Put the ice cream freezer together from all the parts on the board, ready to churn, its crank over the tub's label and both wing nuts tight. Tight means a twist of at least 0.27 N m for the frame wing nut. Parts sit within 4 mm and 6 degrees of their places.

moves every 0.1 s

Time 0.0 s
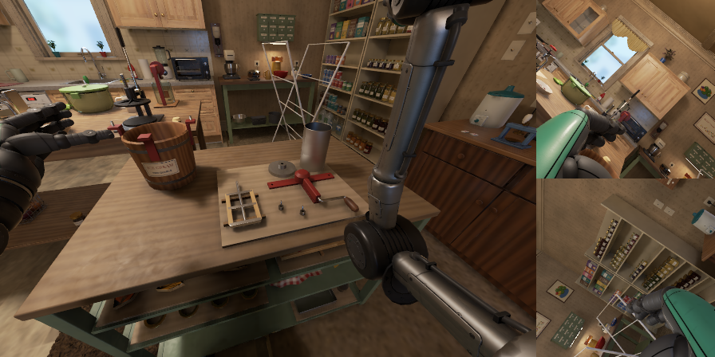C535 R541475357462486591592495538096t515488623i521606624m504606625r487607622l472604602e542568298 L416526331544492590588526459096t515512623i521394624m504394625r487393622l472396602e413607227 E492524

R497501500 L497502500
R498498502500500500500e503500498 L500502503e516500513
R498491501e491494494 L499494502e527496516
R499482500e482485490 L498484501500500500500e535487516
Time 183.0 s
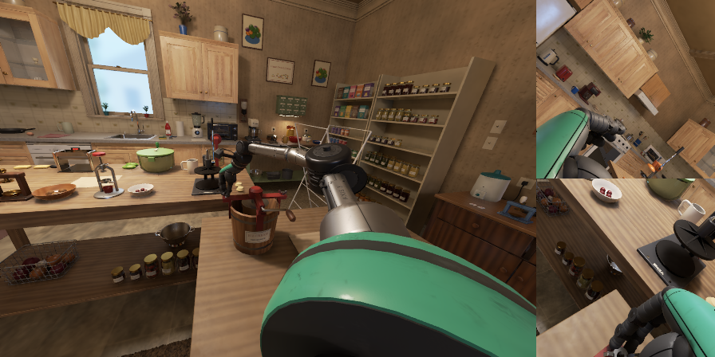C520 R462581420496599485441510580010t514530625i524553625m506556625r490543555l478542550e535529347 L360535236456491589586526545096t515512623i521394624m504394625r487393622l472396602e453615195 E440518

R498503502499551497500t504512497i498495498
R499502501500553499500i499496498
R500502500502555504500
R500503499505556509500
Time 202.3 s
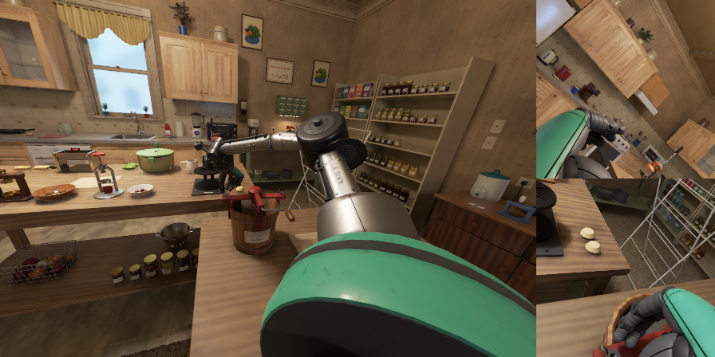C520 R463577419483598507536499593025t516526624i523565625m506567625r490542558l479541552e527515343 L360535236456491589586526545096t515512623i521394624m504394625r487393622l472396602e453616195 E440518

R493502503497445482500t499489500i500514500m500512500r500498507l501498506
R493501502500445485500i500510501r500499504l500499504
R496501501502446489500r500500504
R497500500502447494500r500500502l500500502
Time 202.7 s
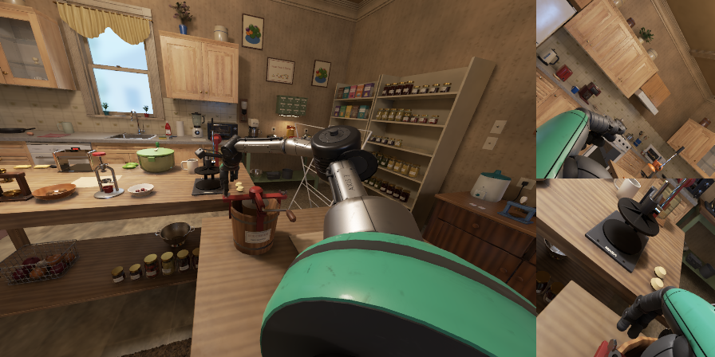C520 R462577419501600501461500592046t515517624i523577626m506577625r490541563l478540557e536521344 L360536236456491589586526545096t515512623i521394624m504394625r487393622l472396602e454615195 E440518

R498501499505447494500r500500502
R498502499508447493500r500500502l500500502
R498502498513447492500r500499502
R498502498516447492500
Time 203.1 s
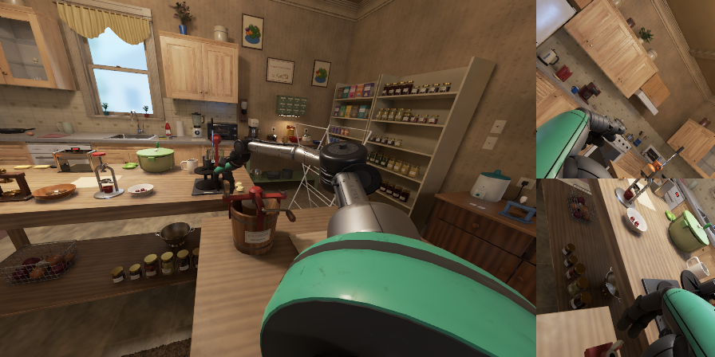C520 R462577418507598517408499540046t515516624i523578626m506577625r490541566l478540559e541528345 L360536236456491589586526545096t515512623i521394624m504394625r487393622l472396602e454615195 E440518

R500504498517448495500
R502508499515449499500
R503512500511455501500
R501515502507464501500
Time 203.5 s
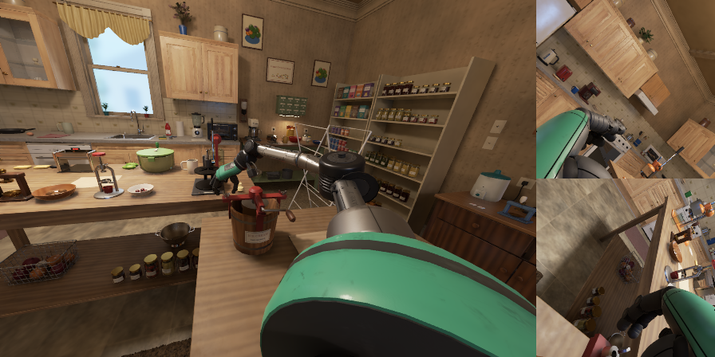C520 R463580418490593536404500474046t515516624i523577626m506577625r490540566l478540559e541533346 L360536236456491589586526545096t515512623i521394624m504394625r487393622l472396602e453615195 E440518

R499513502503477501500
R498508501
R499503501500497500500
hold
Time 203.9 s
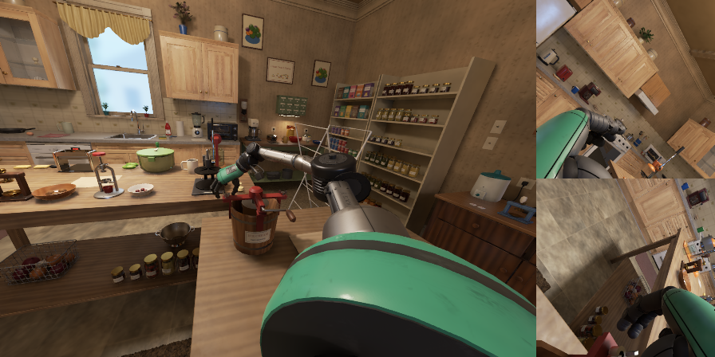C520 R463582418484592536409500460046t515516624i523577626m506577625r490540566l478540559e538535347 L360536236456491589586526545096t515512623i521394624m504394625r487393622l472396602e454615195 E440518

hold
hold
R497502503t500505500i500494499m500495500
Rt500511500i500488499m500489500
R497502502t500512500i500488500m500488500
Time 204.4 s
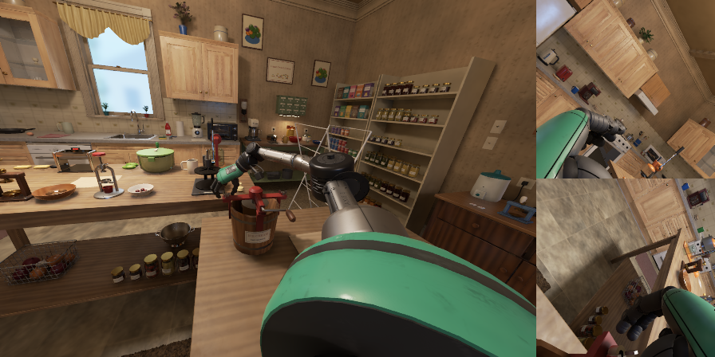C520 R462582419485592535408500460036t515521624i523571625m506572625r490540566l478540559e537534347 L360536236456491589586526545096t515512623i521394624m504394625r487393622l472396602e454615195 E440518

R498502502499503500500t500511500i500489500m500488500
R497502502496519499500t500509500i500496500m500495500
R496502501494536499500t500498500i500495500m500495500
R494501501490547500500t501501499i500499500m500498499
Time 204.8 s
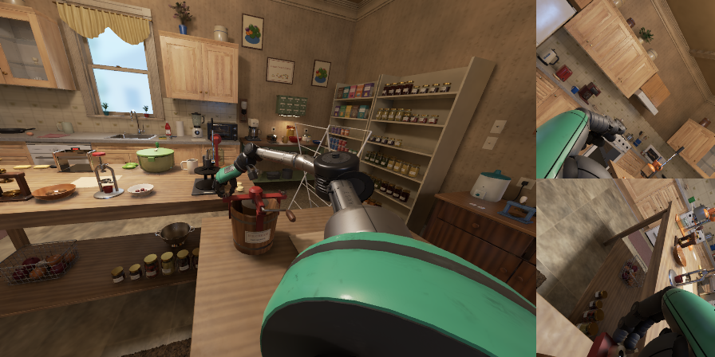C520 R462582419495594534401500484019t514529625i524562625m507564626r490540566l478540559e541533347 L360536236456491589586526545096t515512623i521394624m504394625r487393622l472396602e454615195 E440518

R494501503485552502500t502506498i500497499m499496498r500500497l501500498
R496501505482554505500t501510498e497479496
R497500505482554508500t502510498i500497499m500495498r500500497l501501497
R498500505487553509500r500500497
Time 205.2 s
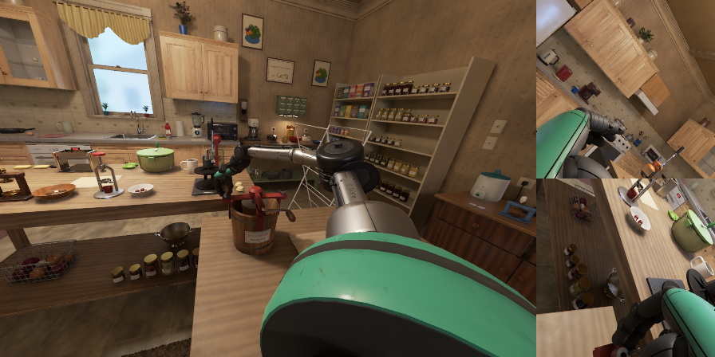C520 R462582419505599510417499556016t514530624i524559624m506562625r490540563l479540557e539526345 L360536236456491589586526545096t515512623i521394624m504394625r487393622l472396602e454615195 E440518

R498501504492551507500m500496499r500500497l500500498
R499501503495549506500r500500497l500500498
R499501503497551507500t502508498m499497499r500500497l500500498
R500501502498554509500m500496499l500501498
